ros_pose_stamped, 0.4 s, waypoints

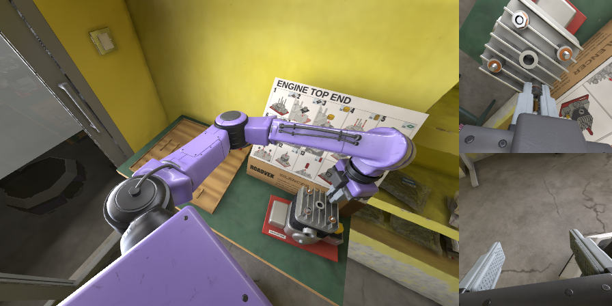R -100 -287 486, -82 0 -57, 0 100 0, 94. L 480 13 1028, 0 0 -100, 63 78 0, 12. Base. Head 48 50. Camera 102 56 1490, 43 47 -77, 74 -68 0
right_pose: {position: {x: -0.1004, y: -0.2871, z: 0.4861}, orientation: {x: 0.001, y: -0.886, z: -0.001, w: 0.464}}
right_gripper: {position: 0.0940}
left_pose: {position: {x: 0.4800, y: 0.0131, z: 1.0276}, orientation: {x: 0.332, y: 0.943, z: 0.000, w: 0.000}}
left_gripper: {position: 0.0120}
base: {forward: 0.0000, left: 0.0000, turn_left: 0.000}
head: {pan: 0.829, tilt: 0.872}

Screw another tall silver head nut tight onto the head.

right_pose: {position: {x: -0.1008, y: -0.2869, z: 0.4862}, orientation: {x: 0.001, y: -0.886, z: -0.001, w: 0.464}}
left_pose: {position: {x: 0.4794, y: 0.0135, z: 1.0275}, orientation: {x: 0.331, y: 0.944, z: 0.001, w: 0.000}}
left_gripper: {position: 0.0230}
base: {forward: 0.0000, left: -0.0001, turn_left: 0.000}
